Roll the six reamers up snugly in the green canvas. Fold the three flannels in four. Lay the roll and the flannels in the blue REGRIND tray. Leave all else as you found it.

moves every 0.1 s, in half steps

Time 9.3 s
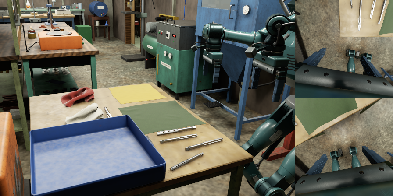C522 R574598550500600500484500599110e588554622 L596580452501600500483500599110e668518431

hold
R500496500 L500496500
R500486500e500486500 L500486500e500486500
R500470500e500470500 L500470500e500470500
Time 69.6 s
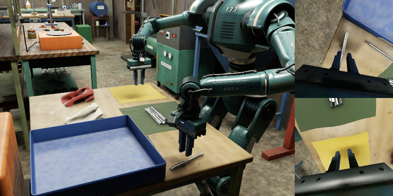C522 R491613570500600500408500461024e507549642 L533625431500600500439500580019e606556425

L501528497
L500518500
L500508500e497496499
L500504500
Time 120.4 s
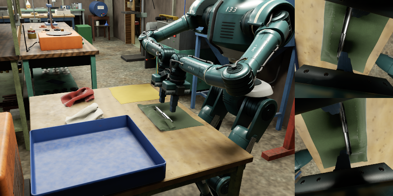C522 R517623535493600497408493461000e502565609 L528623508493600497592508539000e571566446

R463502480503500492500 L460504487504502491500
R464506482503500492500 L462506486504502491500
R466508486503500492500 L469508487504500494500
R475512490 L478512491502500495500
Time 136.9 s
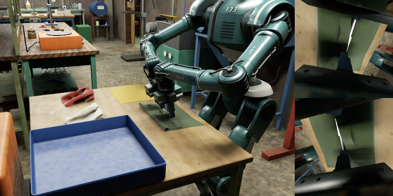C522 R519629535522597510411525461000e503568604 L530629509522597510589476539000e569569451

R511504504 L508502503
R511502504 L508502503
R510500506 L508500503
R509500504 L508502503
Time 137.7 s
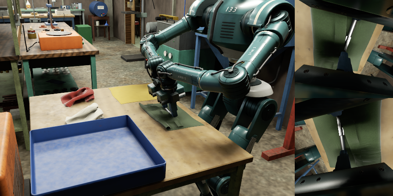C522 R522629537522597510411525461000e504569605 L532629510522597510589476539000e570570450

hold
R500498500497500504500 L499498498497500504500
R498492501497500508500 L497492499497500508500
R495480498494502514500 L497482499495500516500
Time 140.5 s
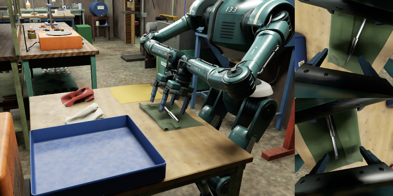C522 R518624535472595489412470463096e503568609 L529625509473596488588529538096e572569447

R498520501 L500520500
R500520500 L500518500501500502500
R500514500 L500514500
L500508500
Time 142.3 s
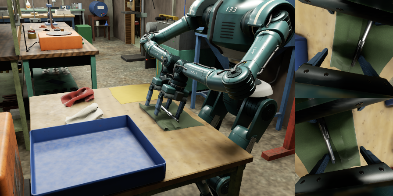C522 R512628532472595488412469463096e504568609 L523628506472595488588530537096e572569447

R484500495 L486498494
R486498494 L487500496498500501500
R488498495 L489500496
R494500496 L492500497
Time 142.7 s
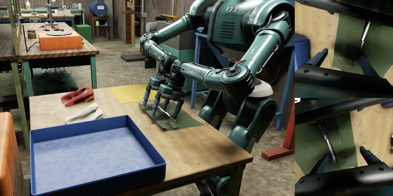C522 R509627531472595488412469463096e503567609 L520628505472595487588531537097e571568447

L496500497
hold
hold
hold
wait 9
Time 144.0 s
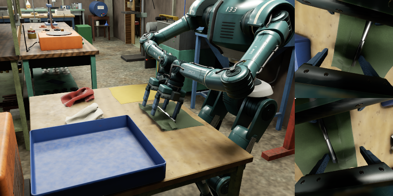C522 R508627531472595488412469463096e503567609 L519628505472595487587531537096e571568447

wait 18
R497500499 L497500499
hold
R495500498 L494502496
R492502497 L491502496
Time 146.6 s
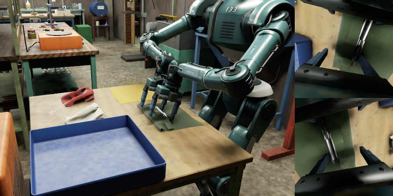C522 R506628530472595488412469463096e503567608 L517628503472595488587531537097e571568447

R492500497 L494502496
R496500497 L495502498500500500500
R499500498500498500500 L497500499
hold
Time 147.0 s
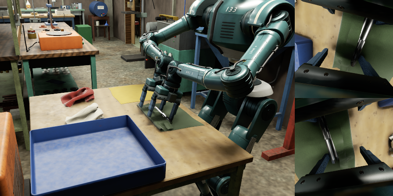C522 R505628529472595488412469462096e503567608 L516629503472595488588531537097e571568447

hold
R498502501501500497494 L500500500501500497493
R498504501502500495500e496492496 L500502500504500494500
R500506500505500488500 L498506501505500488500e492492502
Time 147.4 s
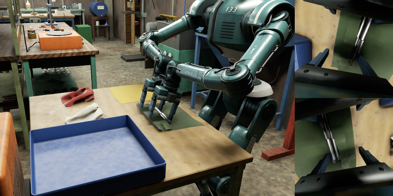C522 R505628530475596489412472462090e502566608 L516629503475596490588527538090e571568447

R500510500507500483500 L500510500506500481500
R500512500509502478500 L500512500509500478500
R500512500509502478500 L500512500509500478500
R500510500510500479500 L501512502510500479500
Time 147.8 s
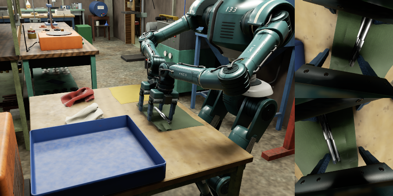C522 R505631529490599496408489461090e502566606 L516631503490599496591511539090e569567449

R500510500508500480500 L501510502508500480500
R499508498505500484500 L501508502505500484500
R500506500504500491500 L500504500504500491500
R500502500503500496500 L500502500503500496500
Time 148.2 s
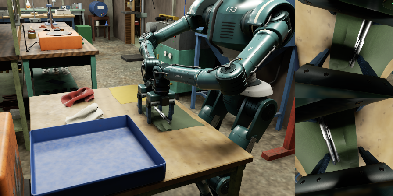C522 R504632529499600500408500461090e502566603 L516633503500600500592500540090e567567450

R500500500
hold
hold
R503498501497500504478 L503498501497500504478
R505498502496500506500 L505496502496500509500
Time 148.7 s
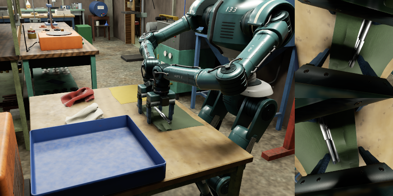C522 R505632529499600499408499461087e502566603 L516633503499600500592501539085e567567450

R507496505495500512500 L507494501495500512500
R509494504494500514500 L507494501494500514500
R509494504494500514500 L507496501494500514500
R508496503496500509500 L508496503496500509500
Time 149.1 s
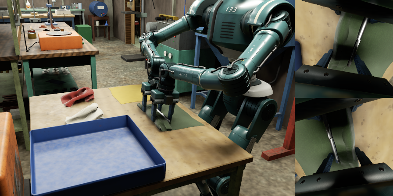C522 R506631530489599495409488461068e502566606 L518632504489599495591512539068e569567449

R505498502498500505500 L504498503497500504500
hold
hold
hold
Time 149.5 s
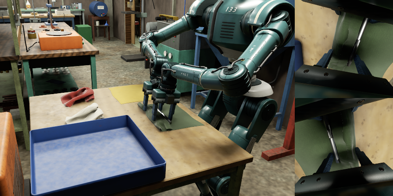C522 R507631531487599494409486461068e502566607 L518631504487599494591514539068e569567449

hold
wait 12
R499502498501500497500 L500502500501500497500
R497502499504498494500 L499502498502500495500
R496504497504498489500 L499504498504500491500
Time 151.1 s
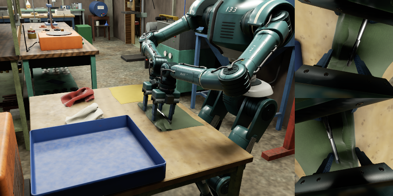C522 R507631530489599495409488461069e502566606 L518631504489599495591512539068e569567449

R496506497505500488500 L497506499505500488500
R496506497505500488500 L497506499506500490500
R497504499504500491500 L497504499504500494500
hold
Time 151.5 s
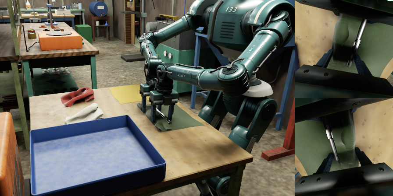C522 R506632530496600498408496460068e502566604 L518632504495600498592505539068e568567449

L499502498501500497500
hold
hold
R500502500500500500475 L499502498500498500476
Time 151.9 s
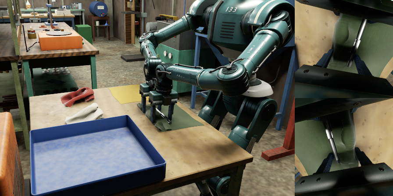C522 R506632530497600499408497461068e502566604 L518632504497600499592503539068e568567450

L497504499
R500502500 L497504499
R500502500
L497500499
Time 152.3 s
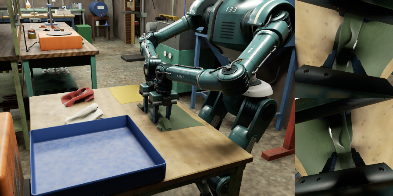C522 R506632530497600498408496461046e502566604 L517633504497600499592503539047e568568450

hold
hold
L497498499498500501500
L497498499498500501494
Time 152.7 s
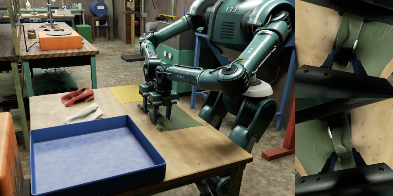C522 R505632530497600498408496462049e502566604 L517633504497600499592503540049e568568450

R503500501500498500505
hold
hold
hold
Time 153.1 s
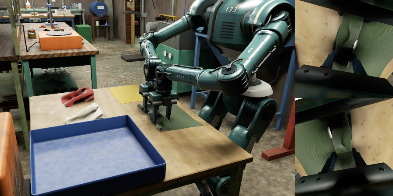C522 R506632530496600498408496462049e502566604 L517633504497600499592503539049e568568450

hold
hold
hold
hold
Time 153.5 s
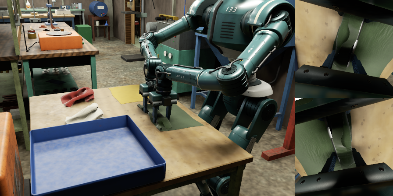C522 R506632530496600498408496462049e502566604 L517633504497600498592503539049e568568450

hold
hold
hold
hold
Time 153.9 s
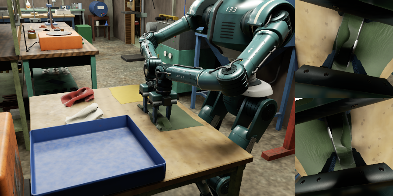C522 R506632530496600498408496462049e502566604 L517633504497600498592503539049e568568450

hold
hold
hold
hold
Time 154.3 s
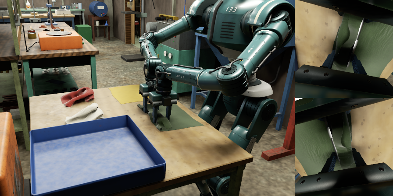C522 R506632530496600498408496462049e502566604 L517633504497600498592503539049e568568450

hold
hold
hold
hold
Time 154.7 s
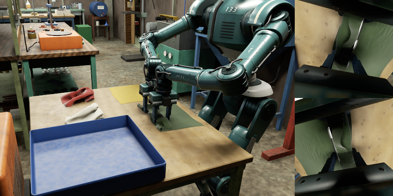C522 R506632530496600498408496462049e502566604 L517633504497600498592503539049e568568450

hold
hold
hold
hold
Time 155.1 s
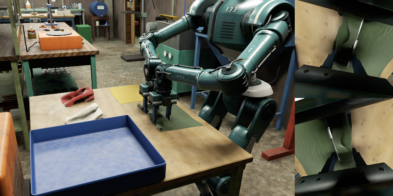C522 R506632530496600498408496462049e502566604 L517633504497600498592503539049e568568450

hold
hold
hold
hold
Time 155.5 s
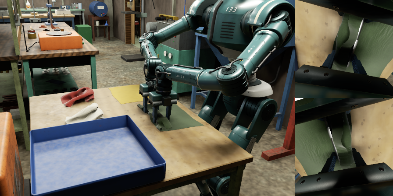C522 R506632530496600498408496462049e502566604 L517633504497600498592503539049e568568450

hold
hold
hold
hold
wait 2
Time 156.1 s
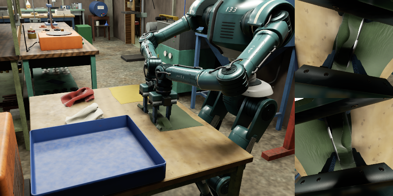C522 R506632530496600498408496462049e502566604 L517633504497600498592503539049e568568450

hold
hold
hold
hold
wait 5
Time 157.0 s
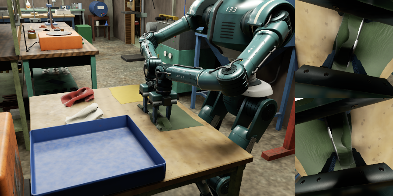C522 R506632530496600498408496462049e502566604 L517633504497600498592503539049e568568450

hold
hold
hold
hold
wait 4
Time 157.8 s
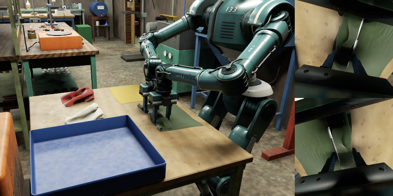C522 R506632530496600498408496462049e502566604 L517633504497600498592503539049e568568450

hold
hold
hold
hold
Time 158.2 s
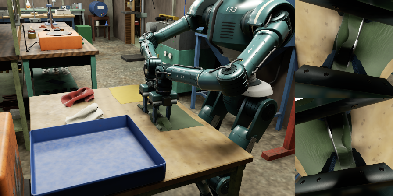C522 R506632530496600498408496462049e502566604 L517633504497600498592503539049e568568450

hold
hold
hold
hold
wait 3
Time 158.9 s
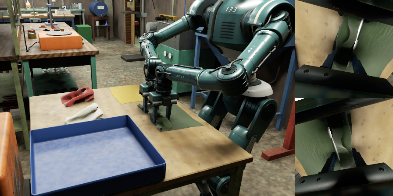C522 R506632530496600498408496462049e502566604 L517633504497600498592503539049e568568450

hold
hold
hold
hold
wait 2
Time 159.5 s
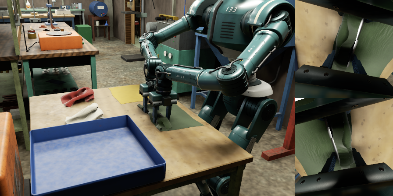C522 R506632530496600498408496462049e502566604 L517633504497600498592503539049e568568450

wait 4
R503500501500498500490 L497498499499500503490
hold
R503500501498496505500 L497496499497500508500
R503498501496496509500 L497494499496498513500
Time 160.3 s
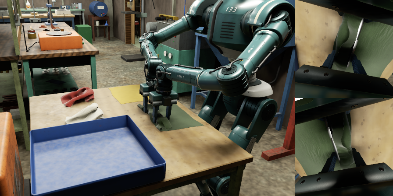C522 R506632530494600497408494462049e502566605 L517633504495600497592505539048e568568450

R505498502496496513500 L497492499496500518500
R505496502495496516500 L496492497495500521500
R505496502493494517500 L496492500493500521500
R505496502493494517500 L496492500491498522500
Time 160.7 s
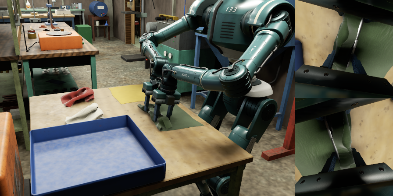C522 R506631530483598492409481462049e503567607 L518632504484598493591518539048e570568448

R505496502493494517500 L496492500492500524500
R506496504494496519500 L495492498492500524500
R506496504494496519500 L496492500491500522500
R506496504494496519500 L497492499491498522500
